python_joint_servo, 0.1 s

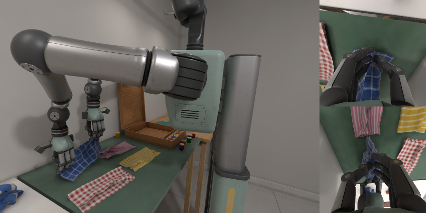R joints 107 9 -111 94 -70 15 9, 510 -1 147, 0 0 -100, -97 24 0, 0, tips 0 -9 145, 23 5 147, 0 8 146, -23 6 146. L joints 100 22 -122 88 -61 11 -35, 563 139 50, -1 -1 -100, 98 -20 -1, 0, tips 0 10 144, 23 -5 146, 0 -8 145, -23 -3 146. Torso joints 734. Base. Camera 40 648 437, 21 -96 -16, -97 -22 5
right.servo_j([1.865, 0.153, -1.935, 1.641, -1.229, 0.266, 0.154])
right.gripper.move(0.000)
right.move_thumb(0.000, -0.009, 0.145)
right.move_index(0.023, 0.005, 0.147)
right.move_middle(0.000, 0.008, 0.146)
right.move_ring(-0.023, 0.006, 0.146)
left.servo_j([1.740, 0.376, -2.136, 1.536, -1.073, 0.185, -0.616])
left.gripper.move(0.000)
left.move_thumb(0.000, 0.010, 0.144)
left.move_index(0.023, -0.005, 0.146)
left.move_middle(0.000, -0.008, 0.145)
left.move_ring(-0.023, -0.003, 0.146)
torso.move(0.734)
base.move(0.000, 0.000, 0.000)

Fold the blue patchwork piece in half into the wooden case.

right.move_thumb(0.000, -0.006, 0.144)
right.move_index(0.023, 0.005, 0.146)
right.move_middle(0.000, 0.001, 0.143)
left.servo_j([1.777, 0.402, -2.131, 1.567, -1.100, 0.199, -0.627])
left.move_thumb(0.000, 0.006, 0.143)
left.move_index(0.023, -0.004, 0.146)
left.move_middle(0.000, -0.001, 0.142)
left.move_ring(-0.023, -0.002, 0.146)
